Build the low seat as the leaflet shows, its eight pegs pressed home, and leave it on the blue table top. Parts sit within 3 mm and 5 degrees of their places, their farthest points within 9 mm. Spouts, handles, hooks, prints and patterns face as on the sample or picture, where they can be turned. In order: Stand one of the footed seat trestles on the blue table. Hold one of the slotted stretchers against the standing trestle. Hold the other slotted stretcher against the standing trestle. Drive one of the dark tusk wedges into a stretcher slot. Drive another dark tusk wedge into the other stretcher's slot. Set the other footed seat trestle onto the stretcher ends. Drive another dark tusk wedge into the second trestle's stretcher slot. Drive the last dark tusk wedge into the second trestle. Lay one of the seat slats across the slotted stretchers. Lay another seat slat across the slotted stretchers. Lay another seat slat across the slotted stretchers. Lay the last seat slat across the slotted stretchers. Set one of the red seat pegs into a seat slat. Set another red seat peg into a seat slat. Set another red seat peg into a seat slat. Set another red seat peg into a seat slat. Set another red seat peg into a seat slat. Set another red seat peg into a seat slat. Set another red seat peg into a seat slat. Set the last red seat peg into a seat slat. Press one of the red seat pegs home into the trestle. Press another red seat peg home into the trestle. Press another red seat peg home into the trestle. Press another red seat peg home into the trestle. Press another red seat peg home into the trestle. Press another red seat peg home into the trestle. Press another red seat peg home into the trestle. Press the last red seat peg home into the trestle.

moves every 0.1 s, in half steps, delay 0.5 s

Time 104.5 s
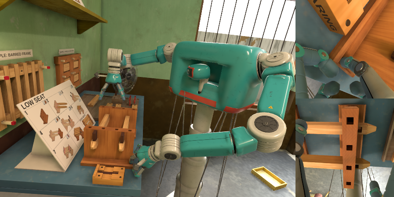C518 R464575467500600491571507570126t500427623i593500611m500572624r405500610e470534543 L498621401439568541421447469006t500500623i519500591m500481591r481500591e596556365

R500482604502518497500t500505500m500488500e546442595 L559472490t500501500
R498486605502518497500t500505500m500489500 L564472488
R498490600503516499500t500507500m500488500 L561474489
R499494577503512499500t500508500m500488500e548402551 L546478491
R501498550501508498500t500508500m500488500e534404521 L528486497
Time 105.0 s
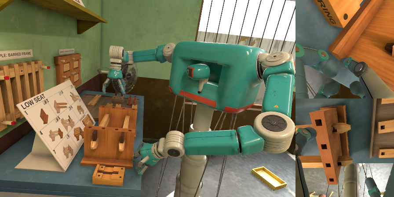C518 R464571485500600492578505563103t500442624i597500608m500558623r403500608e474527560 L502616400439568541421447469005t500499623i519500591m500481591r481500591e600553360

R499498539501506498500t500508500m500488500e528382497 L518490497
R500500538503506499500t500507500m500488500 L519492496
R502498539502506501500t500512500m500487500 L519490496
R501502558500510500500t500512500m500488500 L514492497
R494502584500516500500t500513500m500494500
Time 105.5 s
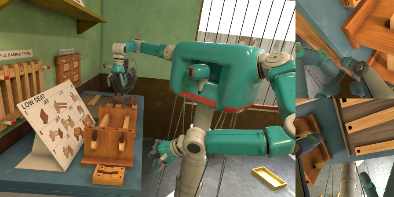C518 R463568511500600493587503550076t500451624i597500608m500541623r403500608e488505582 L517610396439568541421448469006t500500623i519500591m500481591r481500591e614549352

R492506599502518501500t500513499m500495499 L501496503
R496510604503516499500t500505499m500496499
R499514603503516499500t500508497i498500502m500485494r502500502
R499520603503518499500t500505500i499500500m500499500r501500500
R498524605503518499500t500506498m500494497r501500501
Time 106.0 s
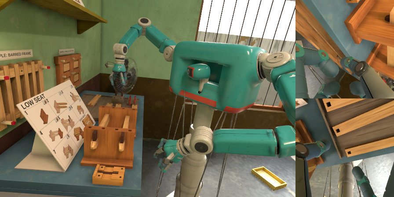C518 R463569524501600495590502544044t500466624i597500608m500524624r403500608e496472575 L522608395439568541421448469006t500500623i519500591m500481591r481500591e619547350

R498528605503518499500t500498501m500506502r499500499
R497532602503518499500t500499501i503500497m500505502r497500497
R499536603503516499500t500500501i503500497r498500498
R498540600503516499500t500502501r498500498
R498542600503518499500
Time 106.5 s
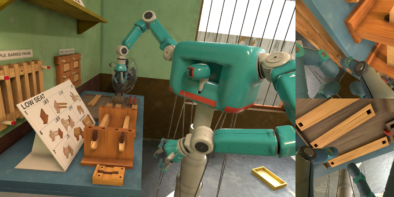C518 R462573551500600496596501529020t500479622i596500609m500513621r405500609e504463574 L522608395439568541421448469006t500500623i519500591m500481591r481500591e619547350

R498546600503518499500
R498546600502516501500
R499542587502514501500
R500534571503512499500
R500520545503508499500
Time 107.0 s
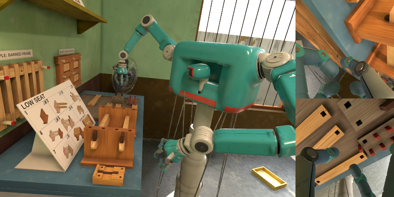C518 R462583579501600498599499513025t500480623i593500612m500519623r405500610e504469579 L522608395439568541421448469006t500500623i519500591m500481591r481500591e619547350

hold
R501498503
hold
hold
R502512501
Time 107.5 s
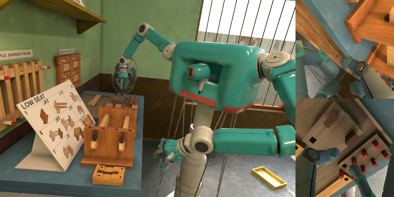C518 R462595604502600500600498498024t500481623i592500612m500519623r405500610e499481584 L522608395439568541421448469006t500500623i519500591m500481591r481500591e619547350

R503532502500498500500
R503542502500496500500
R502538501t500502500m500498500r498500498
R500530500t500505500m500495500
R501526498t500505500
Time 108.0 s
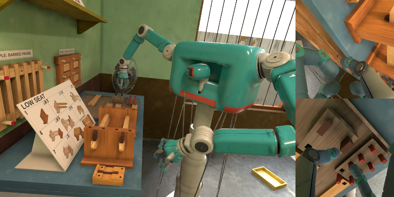C518 R462596606501600501600499497024t500481623i592500612m500519623r405500610e499483585 L522608395439568541421448469006t500500623i519500591m500481591r481500591e619547350

R502516501t500505500m500495500r498500498
Rt500505500m500495500
Rt500505500m500495500
R500498500t500502499m500498499
Rt500507496i503500498m500489494r499500499
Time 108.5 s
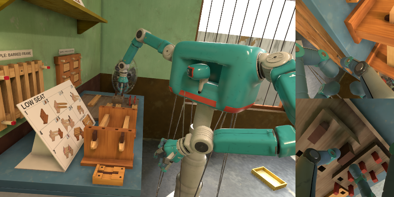C518 R462605606502600501600498499021t500483623i592500612m500518623r406500610e496490585 L522608395439568541421448469006t500500623i519500591m500481591r481500591e619547350

Rt500512493i499500500m500482489r502500501
Rt500514491i497500502m500479486r504500503
R502478501t500515491i495500504m500479487r505500504
R502450501i495500504r504500503
R500432496i494500504m500479486
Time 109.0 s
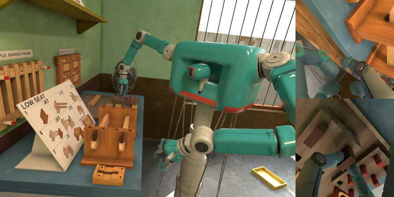C518 R463608606501600501600499499009t500489624i592500612m500512624r406500611e495492586 L522608395439568541421448469006t500500623i519500591m500481591r481500591e619547350

R502430489i494500504r502500501
R502444463i494500503
R503460431i494500503r502500501
R504470408i495500503r504500502
R504474396i494500503
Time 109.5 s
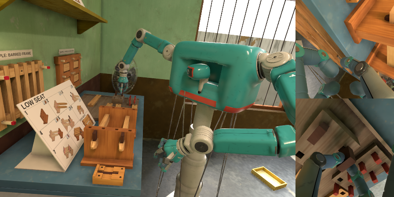C518 R462603606501600501600499499006t500491622i589500614m500510622r413500616e497488585 L521608395439568541421448469006t500500623i519500591m500481591r481500591e619547350

R503476393498500499500r504500502
R502478395i497500501r504500502
R505478394
R510476395i499500500r504500502
R512478394e494492487
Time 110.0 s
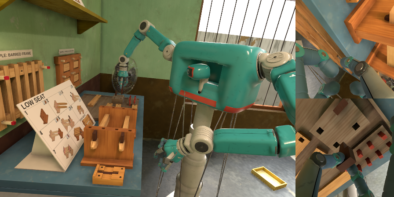C518 R463590593501600501600499499006t500491622i580500619m500510622r416500618e501475582 L522608395439568541421448469006t500500623i519500591m500481591r481500591e619547350

R514480395
R517482397
R522484398498500499500
R526486396
R530488396498500499500e472574530
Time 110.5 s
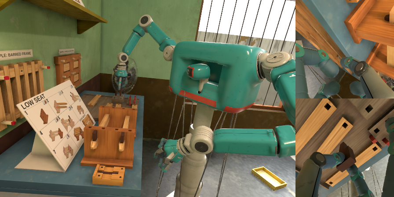C518 R463584563501600500600499499006t500491622i576500621m500510622r422500621e500468576 L522608395439568541421448469006t500500623i519500591m500481591r481500591e619547350

R532490400e469626554
R532490409497502501500e465662544
R533490407e455670507
R537490403e447656464 Le500500500
R542492396
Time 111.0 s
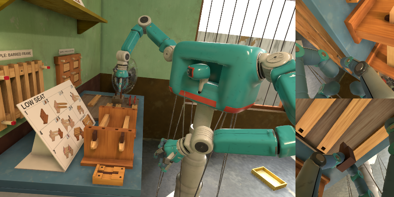C518 R468579535501600500600499499006t500491622i575500622m500510622r423500622e496472575 L522608395439568541421448469006t500500623i519500591m500481591r481500591e619547350

R543492397
R539494404498500499500
R535498411
R526502422
R513506435
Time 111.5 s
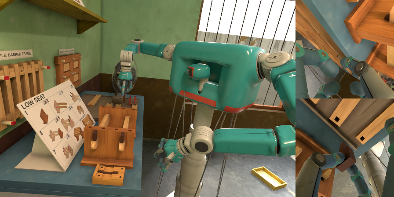C518 R476577507501600498600499499006t500491622i575500622m500510622r423500622e485512579 L522608395439568541421448469006t500500623i519500591m500481591r481500591e619547350

R507506455e486510451
R503502481
hold
hold
hold
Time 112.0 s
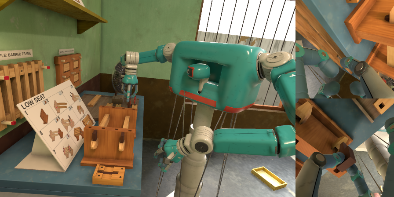C518 R486577481501600498600499499006t500491622i575500622m500510622r423500622e473534553 L522608395439568541421448469006t500500623i519500591m500481591r481500591e619547350

R502498501500498500500
hold
R503508499
R502516497499500502500
R501520498
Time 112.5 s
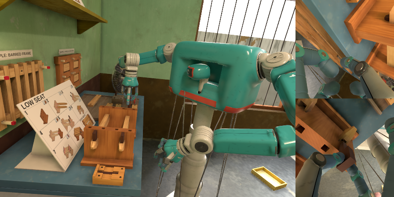C518 R486578475501600498600499499006t500491622i575500622m500510622r423500622e471535547 L522608395439568541421448469006t500500623i519500591m500481591r481500591e619547350

R502520501
R502518501
R502520501
R502520501t500515490r501500500
Rt500516490m500477485
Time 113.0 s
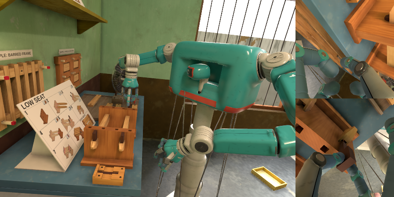C518 R487580475501600498600499500006t500491622i575500622m500510622r423500622e471536546 L522608395439568541421448469006t500500623i519500591m500481591r481500591e619547350

Rt500517488m500475483
Rt500518487m500473481
Rt500515491m500479487
R501506503t500505498m500492497
R501502503t500499500m500501500
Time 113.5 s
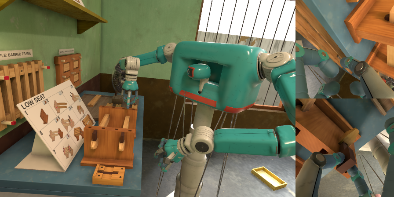C518 R487583474500600497600500500005t500491622i575500622m500510621r424500622e472538547 L522608395439568541421447469006t500500623i519500591m500481591r481500591e619547350

R501500503t500498500m500502500
R501498503
R502492501
R502484501t500499500i501500499r499500499
R503472499t500499500
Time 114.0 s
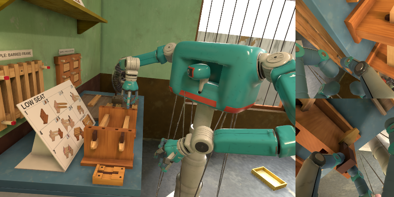C518 R487583474500600497600500500006t500491622i575500622m500510621r425500622e472538547 L522608395439568541421448469006t500500623i519500591m500481591r481500591e619547350

R503468499t500502501i521500487m500499502r479500487
R503478499
Rt500503501m500498501
R500500500t500504500m500495500
R502502501t500505500m500495500
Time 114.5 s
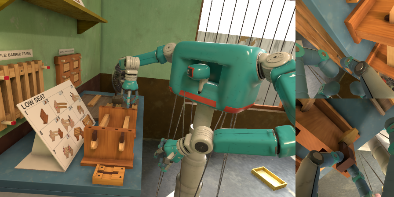C518 R487582475501600498600500500011t500488622i575500621m500512621r424500622e472537547 L522608395439568541421448469006t500500623i519500591m500481591r481500591e619547350

R502504501t500505500m500495500
R502508501t500505500m500495500
R502516501t500501500m500498499
R502526501t500509494i498500502m500484490r501500501
R500538500t500518486i496500504m500472478r504500503
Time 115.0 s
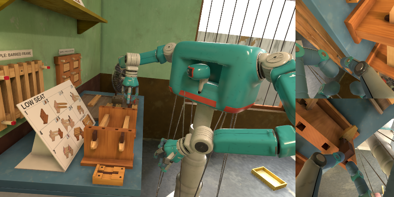C518 R487578474500600498600500500006t500491623i595500609m500511623r404500609e471535546 L522608395439568541421448469006t500500623i519500591m500481591r481500591e619547350

R500546500t500524480i495500504m500465468r506500505
R502548501i494500505m500466469
R502548501i495500504r505500504
R500550500t500524481i495500504r505500504
R500548500i495500504r506500504
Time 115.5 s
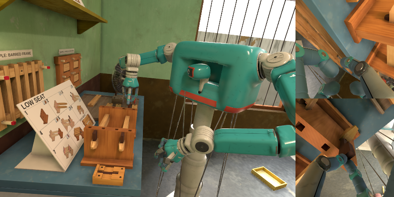C518 R487579474500600497600500500000t500496623i596500609m500507623r404500609e471536546 L522608395439568541421447469006t500500623i519500591m500481591r481500591e619547350

R500542500
hold
R497500498500500500500r504500502
Rr505500503
hold
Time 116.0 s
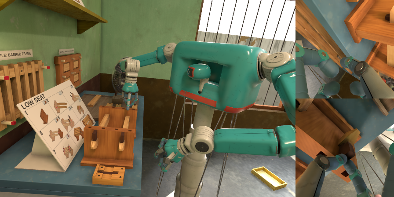C518 R487586474500600497600500500000t500495622i589500615m500507623r411500615e473540547 L522608396439568541421447469006t500500623i519500591m500481591r481500591e619547350

Rr504500502
hold
R500498500m500466470
R502490501t500516487i502500498m500474479r496500498
R502478504501500498500t500502496i507500494m500492493r489500493
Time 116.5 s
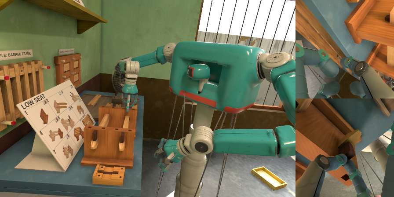C518 R486588474500600497600500501000t500495623i585500617m500507623r418500619e473540547 L521608395439568541421448469006t500500623i519500591m500481591r481500591e619547350

R502466504t500491500i508500494m500507500r485500490
R502464501t500488502i509500493m500511502r486500490
R502478501i506500495
Ri503500497r495500496
Ri503500498
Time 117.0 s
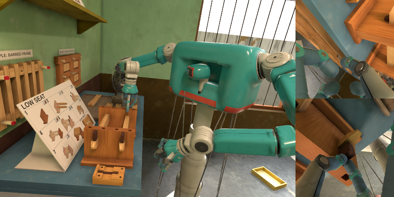C518 R486587474500600497600500500000t500495623i585500617m500507623r421500621e473540547 L521608395439568541421448469006t500500623i519500591m500481591r481500591e619547350

hold
hold
Ri501500499
R497492512t500497500m500504500
R488482535
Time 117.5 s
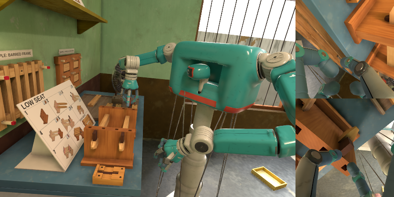C518 R487581474500600498600500500016t500485623i594500611m500514623r405500609e472537546 L522608395439568541421448469006t500500623i519500591m500481591r481500591e619547350

R475482562t500497500
R464496584500502500500
R456508595
R454512596
R454512596
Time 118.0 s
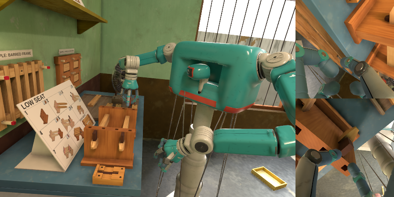C518 R486581475500600498600500500018t500484623i596500608m500516623r404500609e472537547 L522608395439568541421448469006t500500623i519500591m500481591r481500591e619547350

R455510597
R456510600502500501500
R459512599
R460512600
R464512602
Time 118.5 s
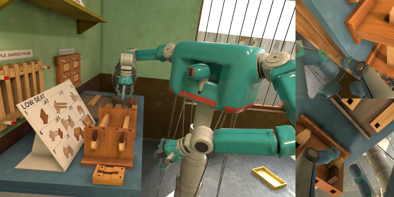C518 R476581497501600498600499499024t500481623i596500608m500519623r404500609e479523571 L522608395439568541421448469006t500500623i519500591m500481591r481500591e619547350

R468510600
R471510598
R475510596
R477510592502500501500
R480510589
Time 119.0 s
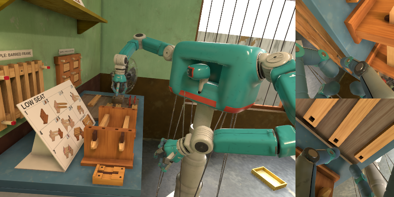C518 R464585525501600498600499499024t500481623i596500608m500519623r404500609e491496583 L522608395439568541421448469006t500500623i519500591m500481591r481500591e619547350

R482510593
R484508594
R484510594
R484512596501500498500
R484512601
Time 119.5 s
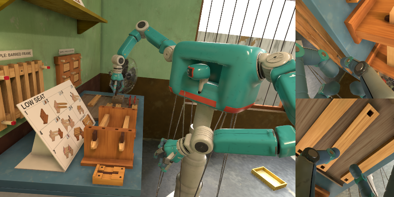C518 R457589552501600499600499498024t500481623i596500608m500519623r404500609e495478578 L522608395439568541421448469006t500500623i519500591m500481591r481500591e619547350

R485510602
R489510604502500501500
R490510595
R490508579
R495504553
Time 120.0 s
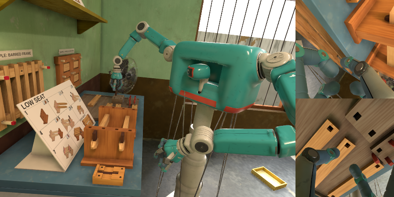C518 R452592577501600500600499498024t500481623i596500608m500519623r404500609e496480580 L522608395439568541421448469006t500500623i519500591m500481591r481500591e619547350

R499500523
hold
hold
R500498500
R500502500
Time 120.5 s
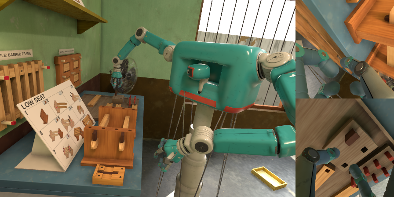C518 R449595603502600500600498498024t500481623i596500608m500519623r404500609e495489584 L522608395439568541421448469006t500500623i519500591m500481591r481500591e619547350

R500520500
R500536500502498501500
R501540503
R501536503t500504500m500496500
R502530501t500505500m500495500
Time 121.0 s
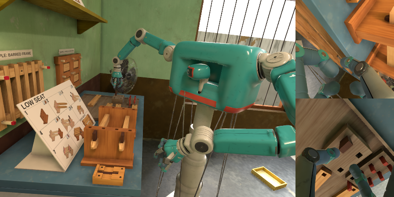C518 R449596606502600501600498498024t500481623i596500608m500519623r404500609e495490585 L522608395439568541421448469006t500500623i519500591m500481591r481500591e619547350

R500524500t500505500m500495500
R500514500t500505500m500495500
Rt500505500m500495500
Rt500505500m500495500
Rt500503499m500495498
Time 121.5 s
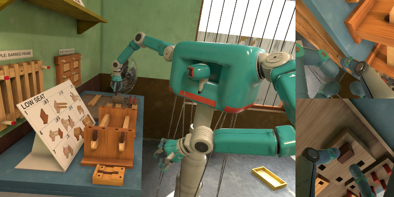C518 R449604606501600501600499499023t500482623i596500608m500519623r404500609e494497586 L522608395439568541421448469006t500500623i519500591m500481591r481500591e619547350

Rt500509495i496500503m500486492r502500502
Rt500514490i495500504m500478485r505500504
R502492501t500512492i495500504m500481488r507500505
R502470501t500512493i495500504r506500505
R501444498t500514492i495500504m500479487r505500504
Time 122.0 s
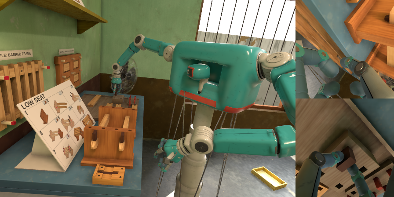C518 R449608606501600501600499499010t500489623i596500608m500512624r404500609e494500587 L522608395439568541421448469006t500500623i519500591m500481591r481500591e619547350

R502430494t500515491i495500504m500477485r506500504
R500432486i494500504
R497444456498500499500i494500504m500478486r505500503
R494456423i494500504r506500503
R491462405i494500503m500479486r506500503
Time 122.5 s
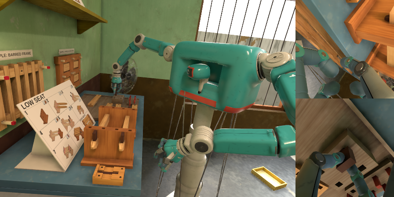C518 R449606606501600502600499499006t500491622i591500613m500510622r410500613e494498586 L522608395439568541421448469006t500500623i519500591m500481591r481500591e619547350

R491464398
R494464397t500514492m500479487r505500502
R494464397i497500501r504500502
R494466397i496500502
R497470396
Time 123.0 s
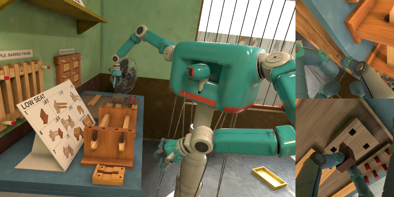C518 R448590597501600501600499499006t500491622i583500618m500510622r417500618e496483582 L522608395439568541421448469006t500500623i519500591m500481591r481500591e619547350

R500474398498500499500t500513492i498500501m500480488
R505478399
R507480398m500482489
R511484396497500501500t500512493
R516488396e477602528
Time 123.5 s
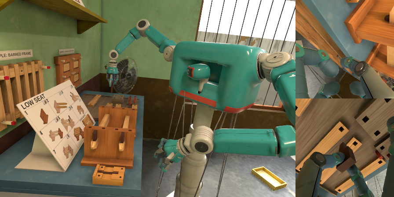C518 R445581569501600501600499499006t500491622i577500621m500510623r424500622e496476578 L522608395439568541421448469006t500500623i519500591m500481591r481500591e619547350

R517492397e469626519
R519494394e461622494
R526498396
R528502395m500483489
R531504394m500483490
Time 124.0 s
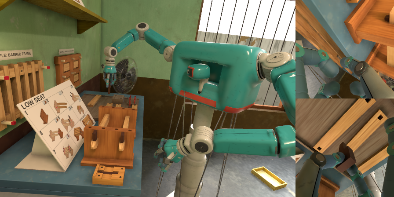C518 R446576540501600500600499499006t500491622i575500622m500510623r425500622e493484580 L522608395439568541421448469006t500500623i519500591m500481591r481500591e619547350

R532504397t500511493
R532504397
R528506404498498499500
R520508411
R513510428t500512493m500482489
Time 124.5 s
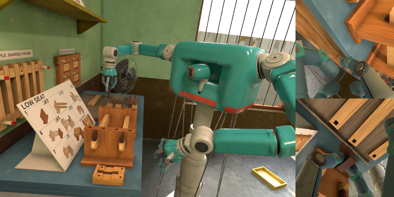C518 R451575510500600499600500500006t500491622i575500622m500510623r425500622e482514576 L522608395439568541421448469006t500500623i519500591m500481591r481500591e619547350

R507510443
R505504470t500513492
R503500492499500502500
hold
Rt500513493
